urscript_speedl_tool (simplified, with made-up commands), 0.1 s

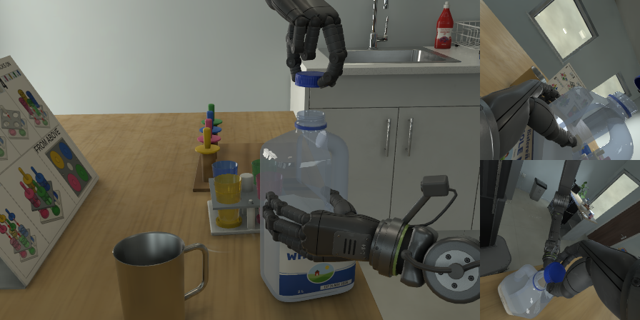R 87 116 650, 0 100 0, 66 0 -75, 34, tips 13 15 105, 20 63 106, 5 62 105, -9 36 47, -18 35 43. L 70 262 615, -38 -12 92, 92 -3 38, 65, tips 9 2 105, 18 -76 105, 3 -76 106, -10 -77 102, -23 -77 91. Base. Camera 407, 0 33 94, 100 1 0

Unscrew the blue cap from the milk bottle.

right: speedl(in_tool([0.000, 0.000, 0.000, 0.00, 0.00, 0.00]), a=5)
right: rq_move(194)
right: set_thumb([0.000, 0.000, 0.000])
right: set_index([0.000, 0.000, 0.000])
right: set_middle([0.000, 0.000, 0.000])
right: set_ring([0.000, 0.000, 0.000])
right: set_little([0.000, 0.000, 0.000])
left: speedl(in_tool([0.000, 0.000, 0.000, 0.00, 0.00, 0.00]), a=5)
left: rq_move(37)
left: set_thumb([0.000, 0.008, -0.010])
left: set_index([0.000, -0.005, -0.010])
left: set_middle([0.000, 0.000, 0.000])
left: set_ring([0.000, 0.000, 0.000])
left: set_little([0.001, -0.012, -0.001])
set_base([0.000, 0.000, 0.00])
